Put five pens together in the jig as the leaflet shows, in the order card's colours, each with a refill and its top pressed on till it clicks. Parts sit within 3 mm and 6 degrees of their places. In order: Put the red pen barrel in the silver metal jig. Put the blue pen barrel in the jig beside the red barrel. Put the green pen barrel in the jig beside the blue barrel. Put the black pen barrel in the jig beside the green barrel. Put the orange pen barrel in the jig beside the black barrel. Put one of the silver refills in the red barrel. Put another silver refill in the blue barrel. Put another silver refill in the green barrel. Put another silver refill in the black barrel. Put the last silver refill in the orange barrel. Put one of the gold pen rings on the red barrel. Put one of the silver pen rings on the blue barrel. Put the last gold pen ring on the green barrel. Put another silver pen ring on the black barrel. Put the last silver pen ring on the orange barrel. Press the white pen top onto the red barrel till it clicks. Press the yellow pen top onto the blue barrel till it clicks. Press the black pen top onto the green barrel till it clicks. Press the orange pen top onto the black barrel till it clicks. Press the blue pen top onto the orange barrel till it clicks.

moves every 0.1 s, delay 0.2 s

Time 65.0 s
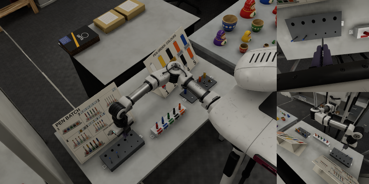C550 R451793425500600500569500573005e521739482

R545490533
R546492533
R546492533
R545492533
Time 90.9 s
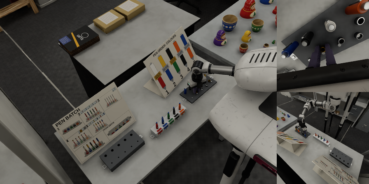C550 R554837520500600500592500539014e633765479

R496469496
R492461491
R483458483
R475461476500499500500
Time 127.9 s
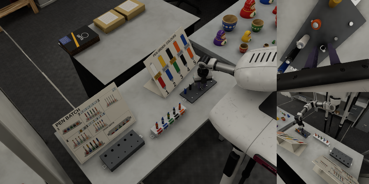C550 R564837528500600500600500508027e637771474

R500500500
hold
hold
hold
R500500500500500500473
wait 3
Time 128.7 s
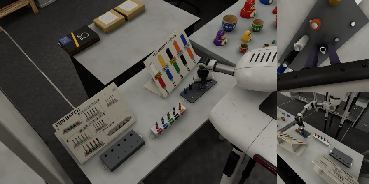C550 R564837528500600500600500508027e637771474

hold
hold
R500495500
R500487500
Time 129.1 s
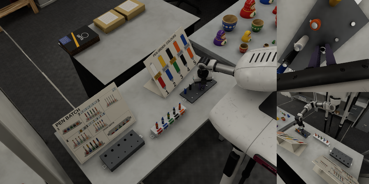C550 R564837528500600500600500508015e637771474

R497476497
R493468492499498500500
R486463486499496500500e499485504
R479463477500494500500e496485506
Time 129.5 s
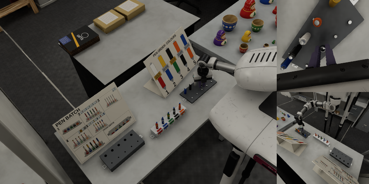C550 R562826526500600500600500510015e637767475

R473467471500492500500e495487507
R469473467500491500500
R467478465499490500500
R465481463499490500500
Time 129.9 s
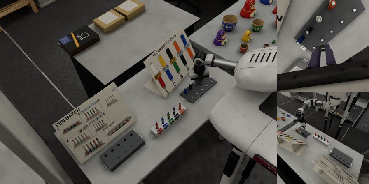C550 R552815515500600501598500520015e635761478

R465483463499490500500
R465485463500490500500
R465487463500490500500e474494519
R464490462500490500500
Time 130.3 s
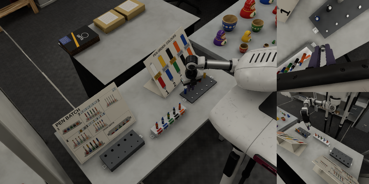C550 R539807499500600500594500534015e627757484

R468495466499491500500
R474503472499492500500
R483509482500495501500
R491512490500497501500
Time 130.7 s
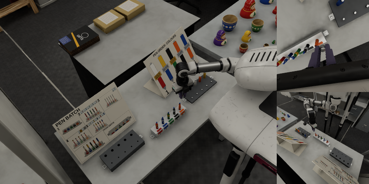C550 R525806484501600500588499547015e615755491

R496509496
hold
hold
hold
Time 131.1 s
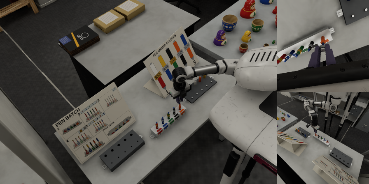C550 R523809482500600500588500548015e613757492

R501505501
R501509501
R500511500
R500511500
R500512500
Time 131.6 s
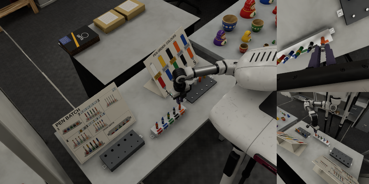C550 R524811482500600500588500548015e613758492

R500512501
R500512500
R500511500e500510499
R500511500
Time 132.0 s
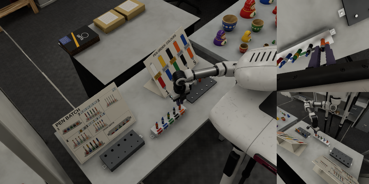C550 R524816482500600500588500548015e614761492

R500510500
R500506500
hold
hold
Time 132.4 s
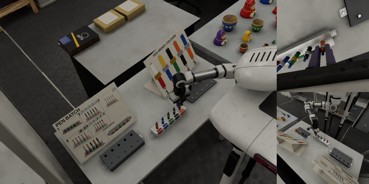C550 R524820482500600500588500548015e614763492

R500500500500500500516
hold
hold
hold
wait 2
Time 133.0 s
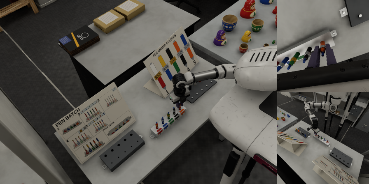C550 R524820482500600500588500548030e614763492

R500498500
R500491500
R500482500
R502469503
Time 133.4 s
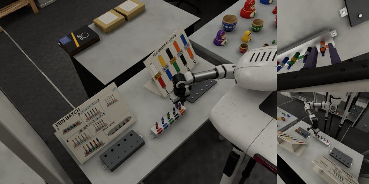C550 R524820482500600500588500548031e614763492

R505461508
R512461519
R519467530
R524477539
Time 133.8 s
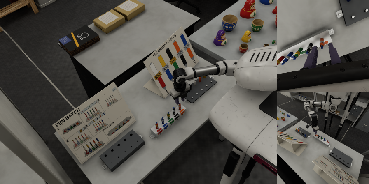C550 R525807484500600500588500548031e616755491

R526485543e521481486
R527492545e518483487
R528496545e515492489
R528500545
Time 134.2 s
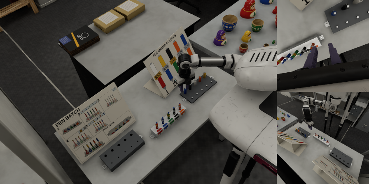C550 R534798501500600500588500548031e624749486

R528505545
R528511544
R526520542
R521531535
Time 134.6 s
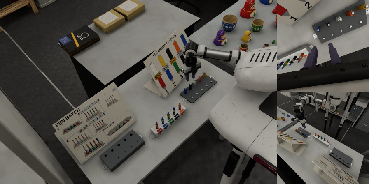C550 R545798520500600500588500548031e628750483

R516540528
R511547518
R506550510
R503547504
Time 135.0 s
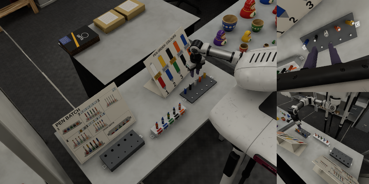C550 R554815535500600500588500548031e628757483

R500540501
R500530500
R500521500500500500500
R500510500
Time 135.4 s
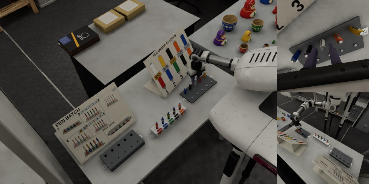C550 R554830536500600500588500548031e628765483

hold
R500500500
R500500500
hold
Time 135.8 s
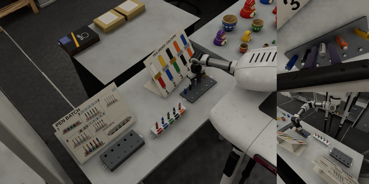C550 R554834536500600500588500548031e628766483

hold
R500500500500500500470
hold
hold
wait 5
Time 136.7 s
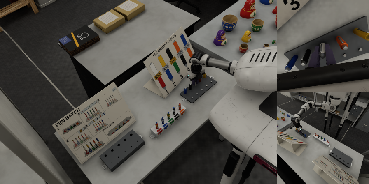C550 R554834536500600500588500548015e628766483

R500495500
R500487500e502497499
R499474498e502490500
R497463496e500483502
R491457490e500478502
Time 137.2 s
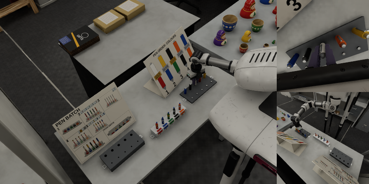C550 R554829535500600500588500548015e628765483

R484457481e499480502
R476465471
R470475464
R466486460
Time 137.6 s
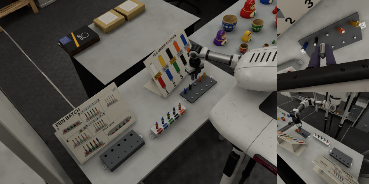C550 R549812528500600500588500548015e628756484

R465490459
R465493458
R464493458
R464493457
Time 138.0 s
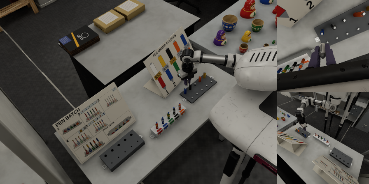C550 R535807511500600500588500548015e622753488

R465492458500500500500e472496515
R465493458e470496515
R464493458e464497516
R464492458
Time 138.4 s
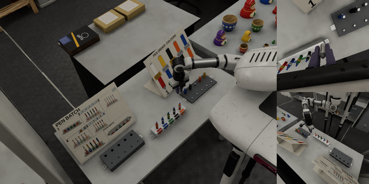C550 R521804493500600500588499548015e611751493

R464492457
R465494457
R464494458
R464495458
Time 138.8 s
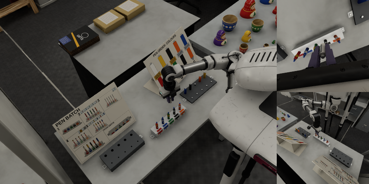C550 R505800472501600500588499548015e593748499

R465498457
R468503461
R473510468
R481513479
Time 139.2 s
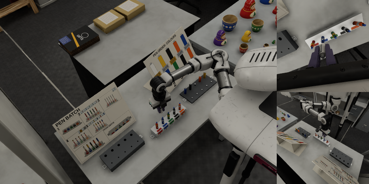C550 R493800457501600500588499548015e571745501

R490513489
R497510496500500501500
hold
R500501500
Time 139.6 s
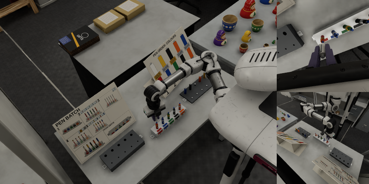C550 R488805451500600500588500548015e563747500

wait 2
R500505500
R501510499
R501512499
R500512500
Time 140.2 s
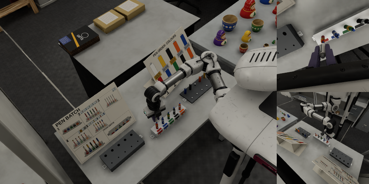C550 R488807450500600500588500548015e563748500

R500512500
R500512500
R500511500
R500510500
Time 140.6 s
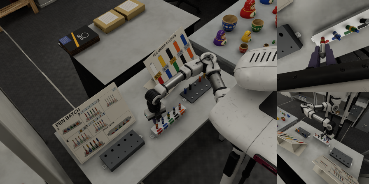C550 R488812450500600500588500548015e563750500

R500510500
R500510500
R500510501
R500508501499500500500
